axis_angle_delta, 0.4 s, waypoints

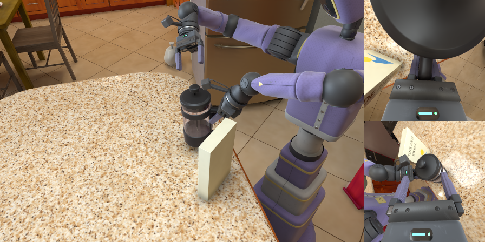R 312 -325 287, 57 61 -55, 41 -79 -45, 68. L 320 -210 141, 26 -49 -83, -88 -48 0, 19. Camera 829 208 736, -49 -55 -68, -73 69 -3

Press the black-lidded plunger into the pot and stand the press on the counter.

right position: -1.7 -1.8 1.6; rotation: -0.10 0.89 0.45 0.1
left position: -0.1 -0.3 -3.3; rotation: -0.84 -0.53 -0.15 3.5; gripper: 0.0
